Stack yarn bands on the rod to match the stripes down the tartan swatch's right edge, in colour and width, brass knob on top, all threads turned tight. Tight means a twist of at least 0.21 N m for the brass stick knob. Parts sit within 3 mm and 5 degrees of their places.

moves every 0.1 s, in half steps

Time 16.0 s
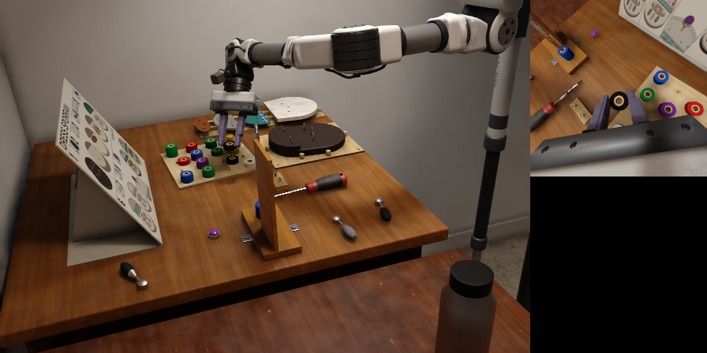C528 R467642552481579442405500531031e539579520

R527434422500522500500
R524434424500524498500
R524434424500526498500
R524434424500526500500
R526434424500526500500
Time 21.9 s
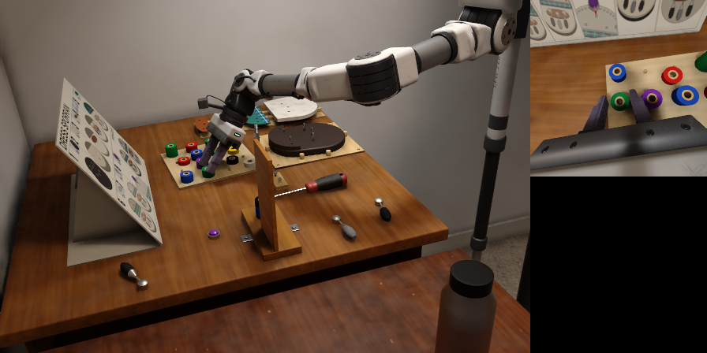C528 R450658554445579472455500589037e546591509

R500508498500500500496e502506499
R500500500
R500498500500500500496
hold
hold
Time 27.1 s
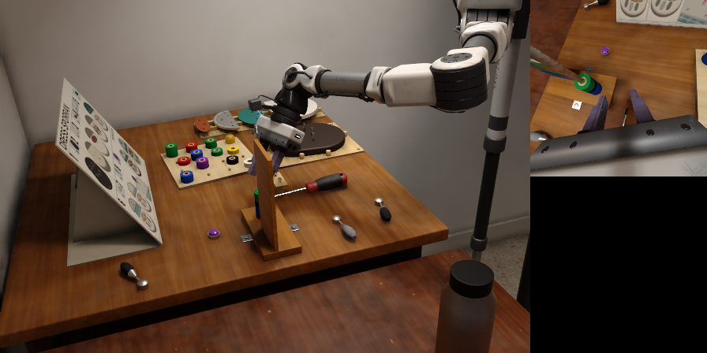C528 R483647519453579461436500577040e577585482

R431504576500514500500
R431506576500514500500
R431504576500514500500
R431504576500516500500e440514554
R431504576501516502500
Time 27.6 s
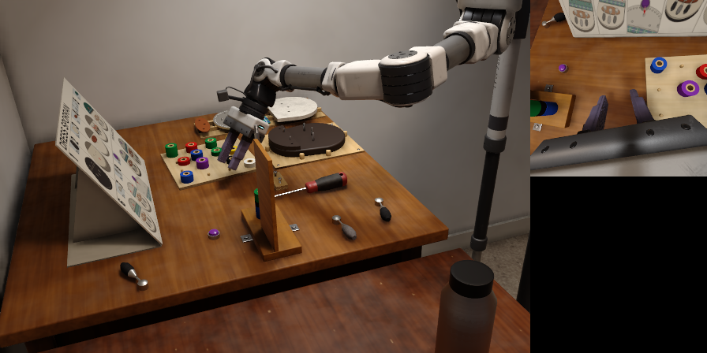C528 R465648538449579466445501584040e557587496

R431506576501516502500
R431506576500516500500
R429504576500514500500
R431504576500514502500
R431504574500514502500
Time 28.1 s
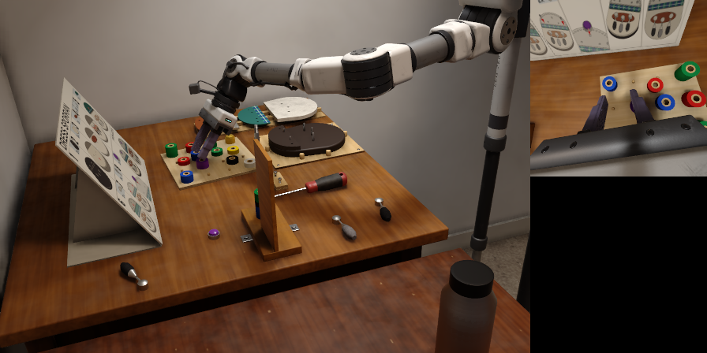C528 R444649561444579474459500591040e542589515

R434502569502512500500
R450502554
R467502535500504502500
R482500516
hold
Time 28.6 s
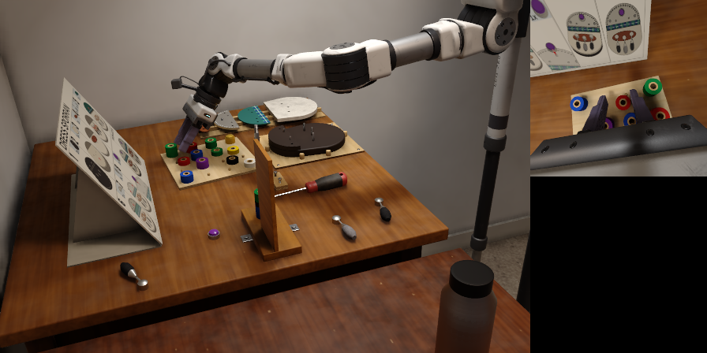C528 R432650573443579478464500593040e535590529

R500500500
hold
R500504500
R500522500
R500542500500498500496
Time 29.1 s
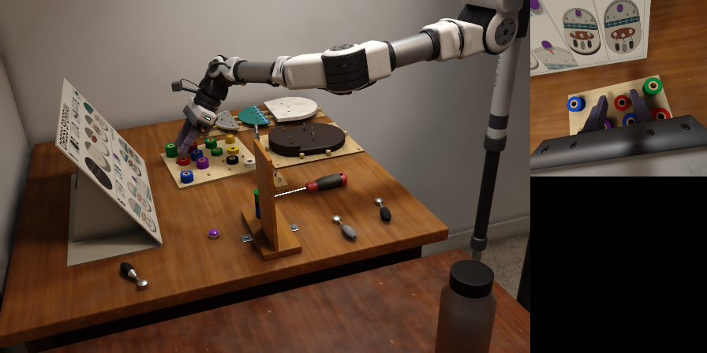C528 R432653574443579478464500593040e535591530

R500548502
R501542502
R501526502e501520504
hold
R500500500500500500496
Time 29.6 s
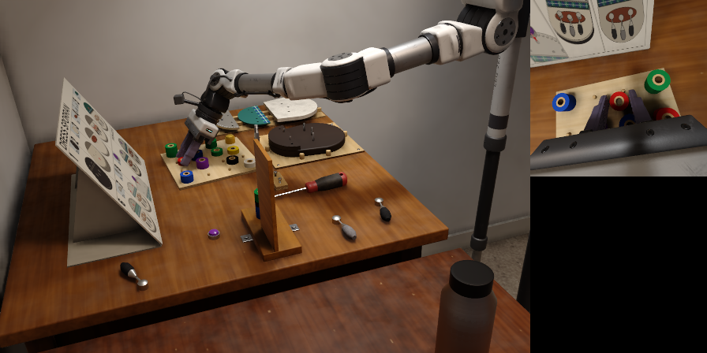C528 R432660574443579478464500593032e535596531

hold
R500500500500500500496
hold
hold
R500474500
R503448497
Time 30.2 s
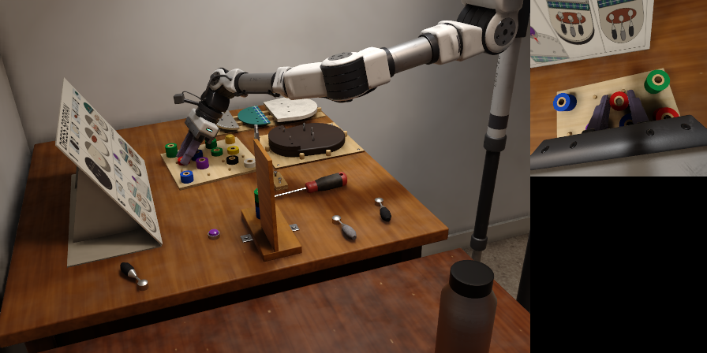C528 R432659574443579477464500593031e535595531

R513428480
R525420463500498500500
R538426443500494500500
R547440431500490500500
R553446424500490498500e542474428
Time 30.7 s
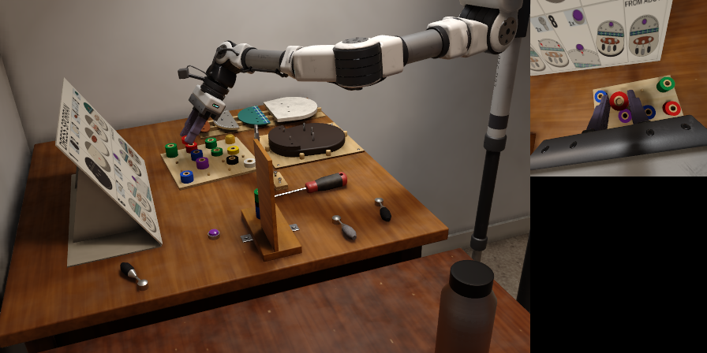C528 R440639563443578475460500592031e541584517

R553448424500488498500
R551446424500488500500
R551446424500488500500
R553446422500486498500
R553448424500486498500
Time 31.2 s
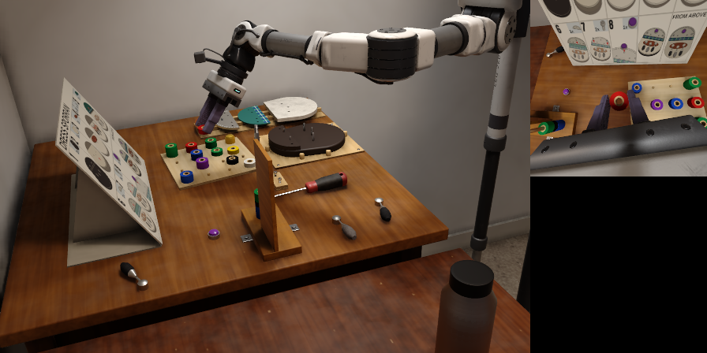C528 R455625542446579470450499587031e554576499

R551446424500488500500e555474451
R551446424500488500500e559476452
R551446424498486500500e557474458
R552448426499488498500
R553450424500488498500
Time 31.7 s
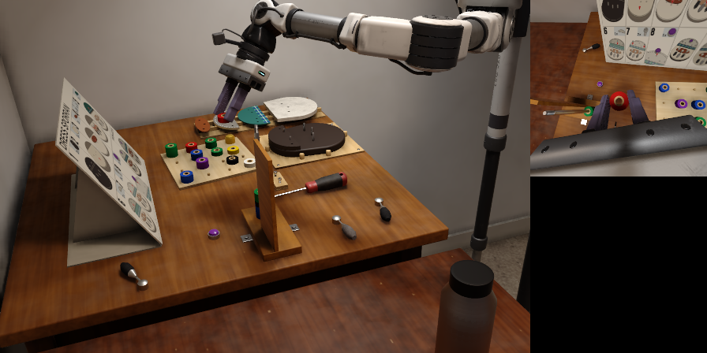C528 R469610522450579464441500580031e570568487

R553454422500488500500
R554466420500490500500
R553478422500492500500
R544492436500494500500
R529500455e539512483
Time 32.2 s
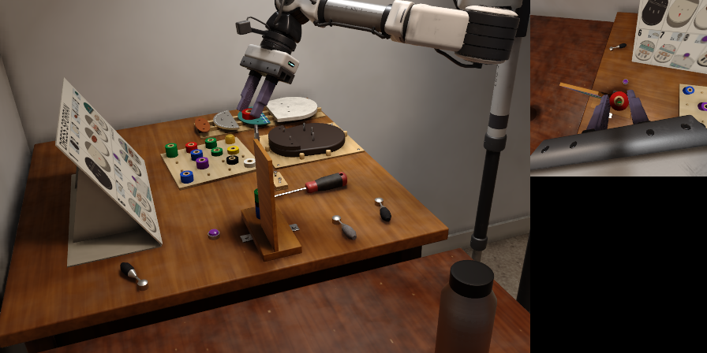C528 R483602503453579460434499575031e589565479

R513502478e518510492
hold
hold
hold
R500514500
